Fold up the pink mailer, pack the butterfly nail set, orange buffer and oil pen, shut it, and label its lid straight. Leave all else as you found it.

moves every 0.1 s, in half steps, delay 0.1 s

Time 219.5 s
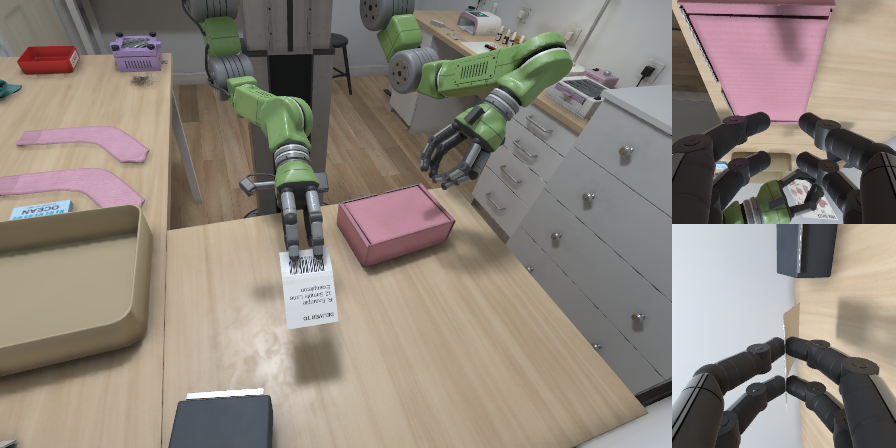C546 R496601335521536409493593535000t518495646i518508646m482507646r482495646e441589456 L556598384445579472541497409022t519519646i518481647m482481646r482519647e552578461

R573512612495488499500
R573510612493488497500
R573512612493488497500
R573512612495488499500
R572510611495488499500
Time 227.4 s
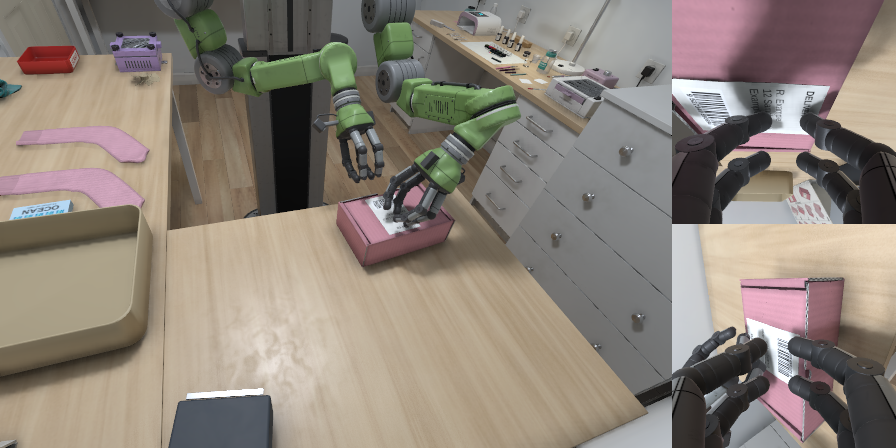C546 R522612399531567432472574561016t518479646i518511646m482511646r482479647e433589465 L540617375447581474541498409022t519520647i518482647m482481646r482519647e544585461

R433464494 L497492507512500469500i500499499
R447472494 L496498505516500465500
R462480495 L498500504516498465500i500498500
R479492496 L499502503516498465500i500499500
R493496500 L499502503516498465500
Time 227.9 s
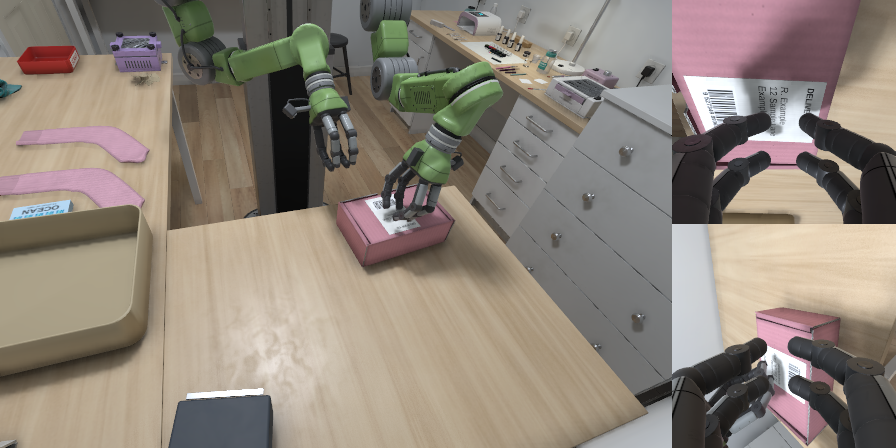C546 R508604398531567432473574561016t518479646i518511646m482511646r482479647e423586471 L540617377472595484541497409022t519519646i518481646m482481646r482519647e540583457

L498500504517500466500
L498502504515500467500
L498510504512500474500
L498520504507500481500
L499526503504500491500
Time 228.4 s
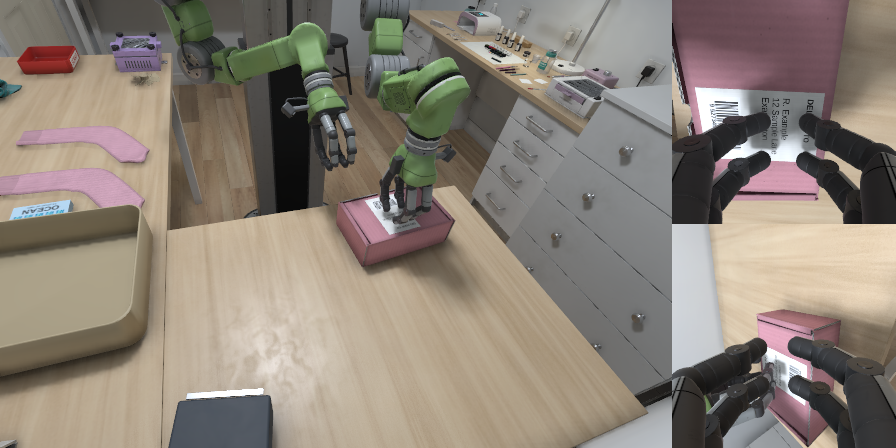C546 R508604397531567432473574561016t518479646i518511646m482511646r482479647e422586471 L541618377498600497541497409022t519519646i518481646m482481646r482519647e534580452

R501500502 L499524503
L500506504
L498492508
L493486519
L485484530
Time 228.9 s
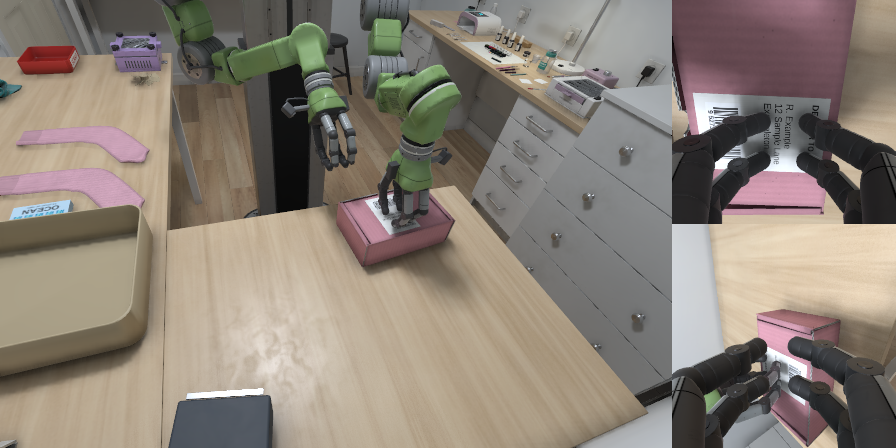C546 R508604397531567432473574561016t518479646i518511646m482511646r482479647e422586471 L540620378501600497541497409022t519519646i518481646m482481646r482519647e533581453

L483494541
L483502541
L487512529
L493518516
L498518504
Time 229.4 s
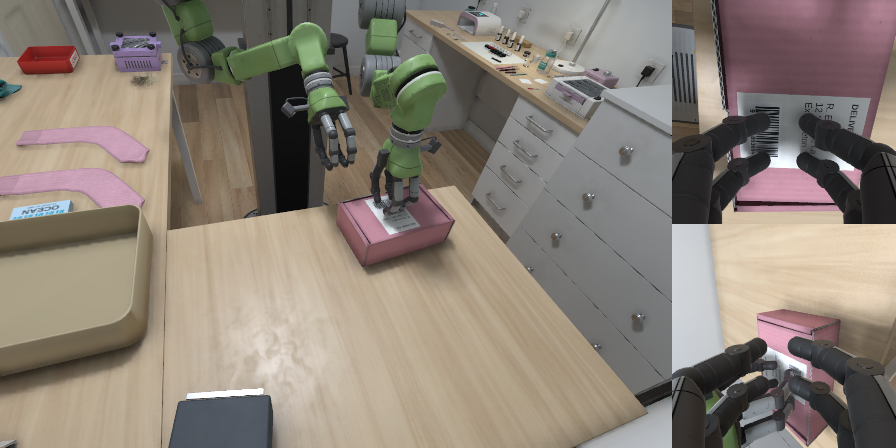C546 R508604398531567432473575561016t518479646i518511646m482511646r482479647e422586471 L537620386501600497541497409022t519519646i518481646m482481646r482519647e532583460

L498516501
hold
L499512503
hold
Li500500501r500501501
hold
Lt500501501
R500498500 Lm500501501
R498498501
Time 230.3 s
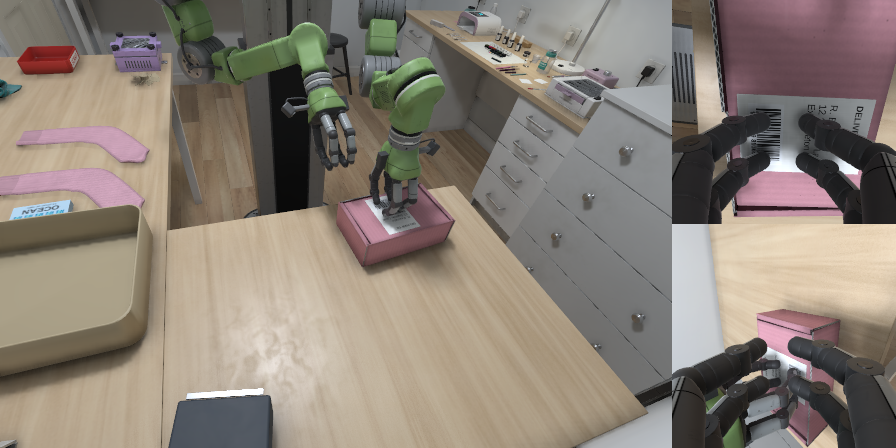C546 R508604398531567432473575561016t518479646i518511646m482511646r482479647e422586471 L537621386501600497541497409022t519519646i518481646m482481646r482518646e532584461

Lr500502501
hold
Lt499501501
hold
Rt500497500i500512500m500513500r500497500 L501502502t499507501i500494501m500494501r500508501
Rt500492500i500518500m500518500r500492500 L501484502t500514500i500486500m500487500r500515500
Rt500488500i500520500m500520500r500488500 L510466508t500519500i500481500m500481500r500520500
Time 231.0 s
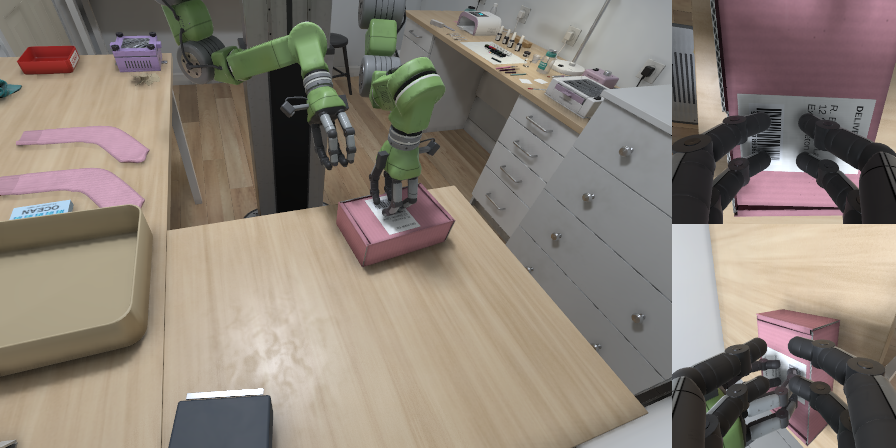C546 R507604398531567432473575561018t518479646i518513646m482513646r482479647e422586471 L537621386501600497541497409023t518519647i518481647m482481647r482520647e532584461

L524452520t500511499i500489499m500489499r500511499
Re500502500 L543448540t500502500i500497500m500496500r500503500e511464526
L563450558i500501500m500501500r500498500
L578450567
L584454568t500499500i500501500
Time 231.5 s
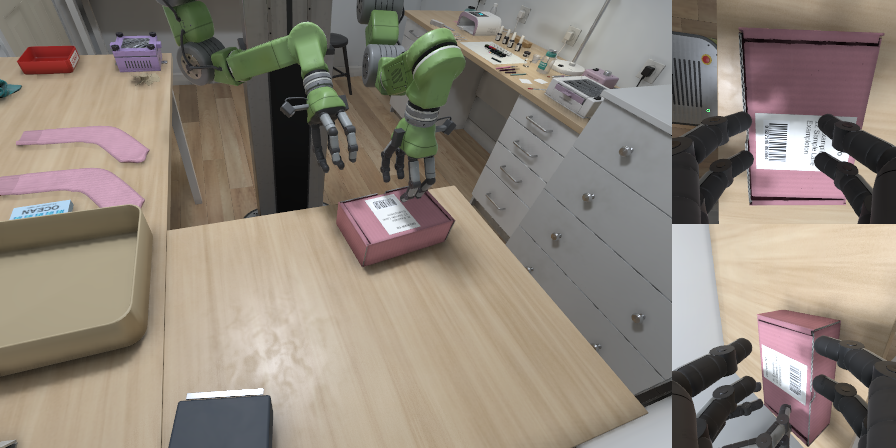C546 R507603397531567432473575561050t518467647i518533646m482533646r482467647e422586471 L545610393501600497541497409052t518534647i518466647m482466647r482535647e534578465

L579454564r500499500
L568460557
L554468547
L541476536
L525484522
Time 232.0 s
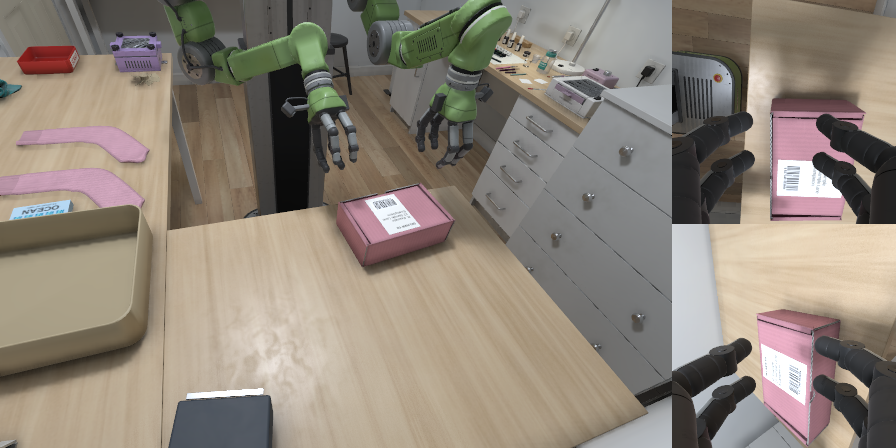C546 R508604398531567432473574561050t518467647i518533646m482533646r482467647e422587471 L563600408500600497541497409050t518533647i518467647m482467647r482533647e537568476

L511492510
hold
hold
hold
hold
hold
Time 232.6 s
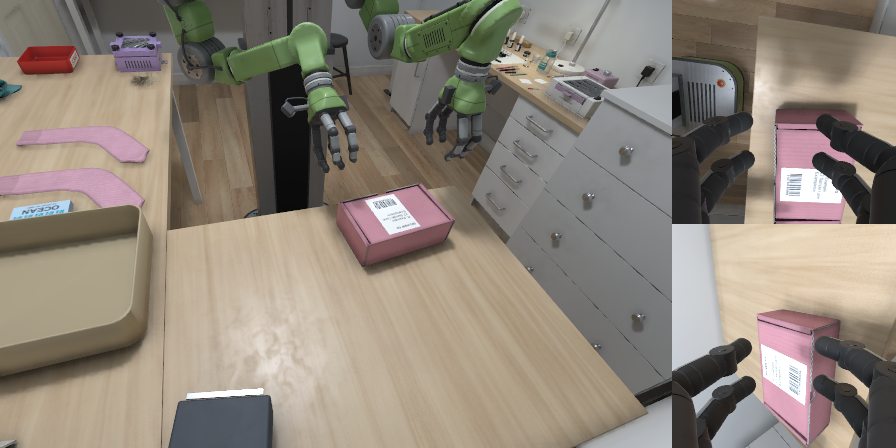C546 R508604398531567432473574561050t518467647i518533646m482533646r482467647e422587471 L567598411501600497541497409050t518533647i518467647m482467647r482533647e538565477

R499498505e500502500 L497500502e498490504
hold
hold
L498498501
hold
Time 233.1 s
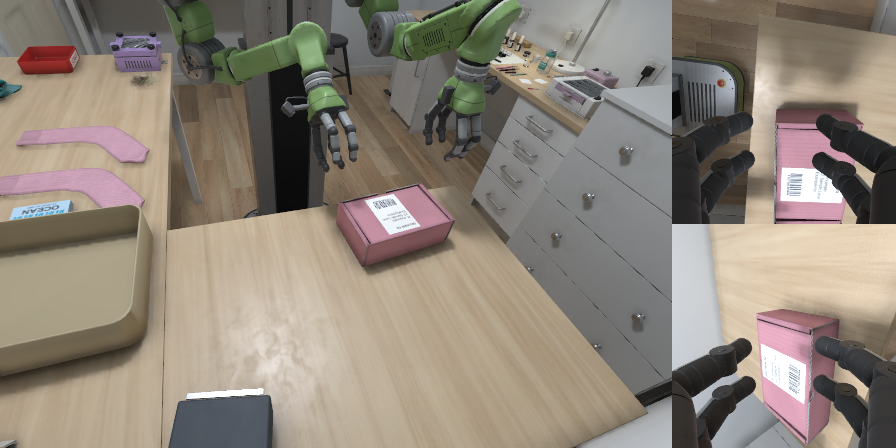C546 R508604398531567432473574561050t518467647i518533646m482533646r482467647e422587471 L567598411501600498541497409050t518533647i518467647m482467647r482533647e537564478

hold
hold
hold
hold
hold
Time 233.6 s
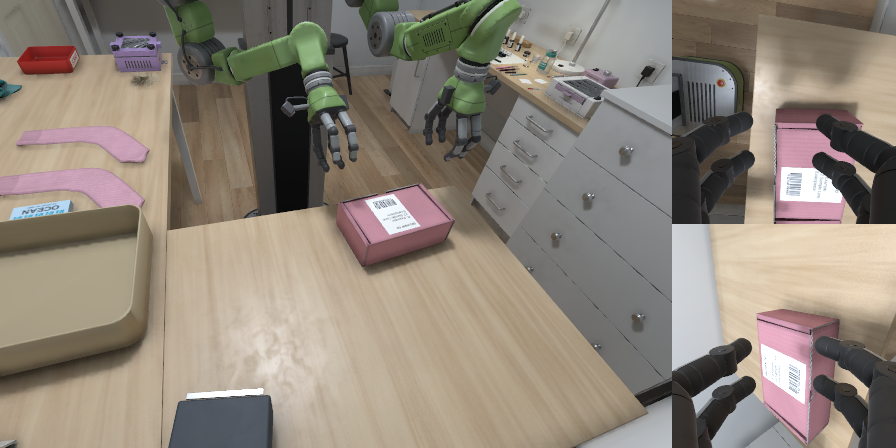C546 R508604398531567432473574561050t518467647i518533646m482533646r482467647e422587471 L566598411501600497541497409050t518533647i518467647m482467647r482533647e537564478

done
